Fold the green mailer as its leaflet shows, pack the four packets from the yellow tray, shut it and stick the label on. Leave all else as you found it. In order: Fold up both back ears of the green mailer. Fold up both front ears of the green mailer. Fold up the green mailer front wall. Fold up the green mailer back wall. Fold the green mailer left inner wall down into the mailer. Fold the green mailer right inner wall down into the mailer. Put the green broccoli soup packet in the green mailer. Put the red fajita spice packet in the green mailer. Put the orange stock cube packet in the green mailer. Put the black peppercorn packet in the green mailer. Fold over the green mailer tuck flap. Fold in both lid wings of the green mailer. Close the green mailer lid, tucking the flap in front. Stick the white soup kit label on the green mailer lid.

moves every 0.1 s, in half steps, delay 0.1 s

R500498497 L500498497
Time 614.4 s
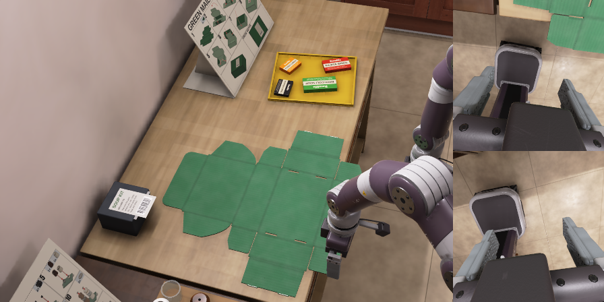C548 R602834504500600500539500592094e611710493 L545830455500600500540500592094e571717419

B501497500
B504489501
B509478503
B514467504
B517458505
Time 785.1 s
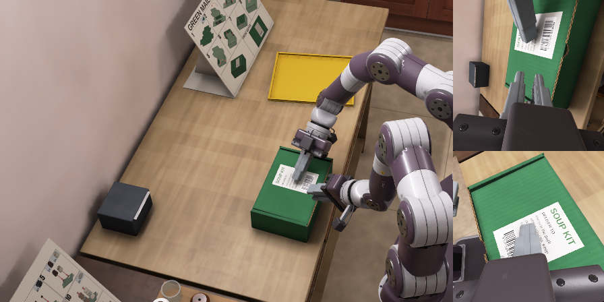C548 R524845533455566440420500560000e581753541 L535836511439560553557579477014e573735461

R459508512502500499500
R468508509
R481510504
R489510502
hold
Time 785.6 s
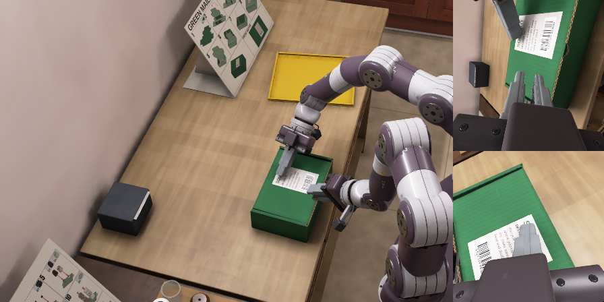C548 R515845537455566440420499560000e577758541 L535836511439560553557579477014e573735461

hold
hold
R502480499501500497540 L490486490503500505540
R502450508501500497540 L479470480504500511540
R504426539502500499540 L469456470506500518540e494488469
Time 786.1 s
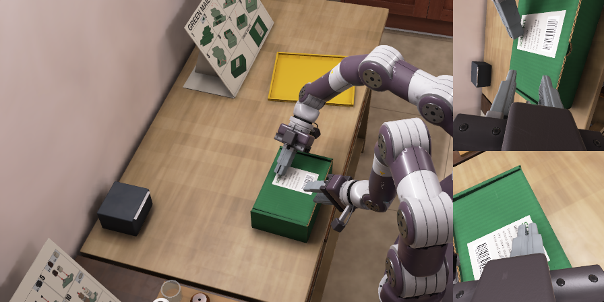C548 R514842538455566440420500560018e577758541 L534835511438558553555580477050e573735460

R512424572500500500540 L466446465509500523540
R516434595500500500540 L465444463510498524500e490486476
R516446599500498500522 L465446467509498523500
R514458587 L470456471508498518500
R511470563 L477470476506498515500
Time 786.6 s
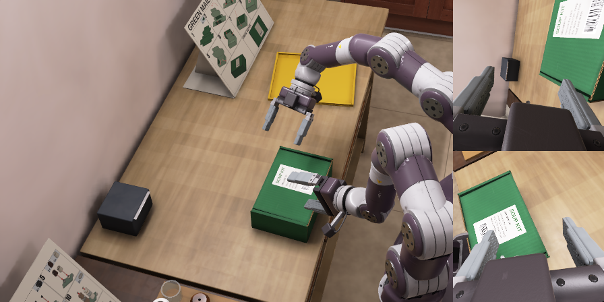C548 R517826558456567441420500560094e583754548 L524821502429541557540590484094e571730453

R506480534 L489482485
R503492510e501510506 L498492492e491494521
hold
hold
hold
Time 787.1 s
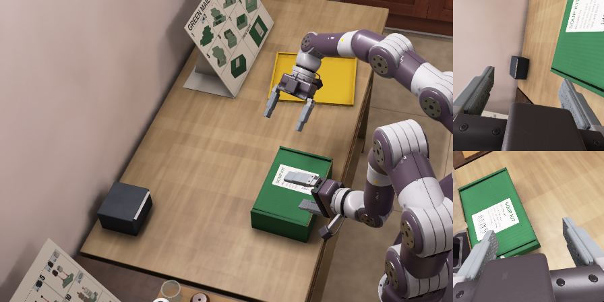C548 R518823565456567440420500560094e585757552 L522818500427537557535593486094e569729453

hold
hold
R500498496
hold
hold
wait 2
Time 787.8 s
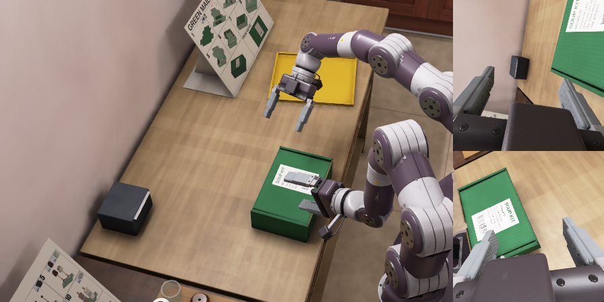C548 R518823565456567440420500560094e585757552 L522818500426537557535593486094e569729453

hold
hold
hold
hold
hold
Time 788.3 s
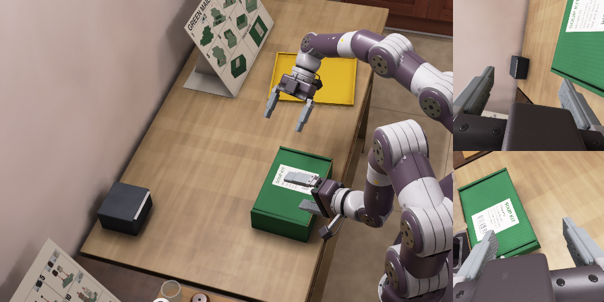C548 R518823565456567440420500560094e585757552 L522818500426537557535593486094e569729453

done
